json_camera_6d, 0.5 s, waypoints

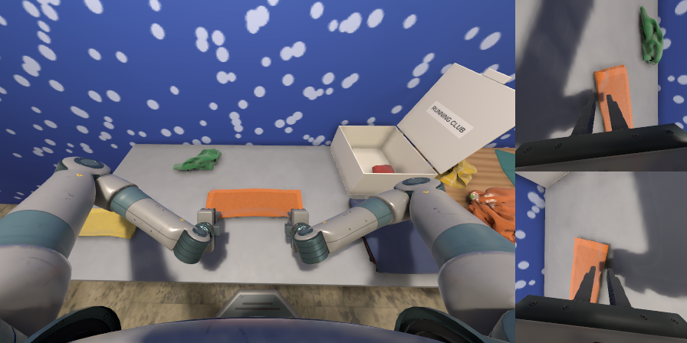R 135 190 694, 0 1 100, -1 100 -1, 27. L -162 189 694, 1 1 100, 0 -100 1, 27. Base. Head 0 49. Camera 690, 0 -66 -75
{"right": {"position": [0.135, 0.190, 0.694], "rotation": [1.000, 0.008, -0.003, -0.008, 1.000, -0.011], "gripper": 0.027}, "left": {"position": [-0.162, 0.189, 0.694], "rotation": [-1.000, -0.002, 0.008, 0.002, -1.000, 0.014], "gripper": 0.027}, "base": [0.000, 0.000, 0.000], "head": [0.002, 0.850]}

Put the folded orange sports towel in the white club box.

{"right": {"position": [0.136, 0.158, 0.669], "rotation": [1.000, 0.008, -0.004, -0.009, 0.981, -0.195], "gripper": 0.034}, "left": {"position": [-0.162, 0.157, 0.670], "rotation": [-1.000, -0.003, 0.007, 0.005, -0.980, 0.197], "gripper": 0.034}, "base": [0.000, 0.000, 0.000], "head": [0.002, 0.849]}
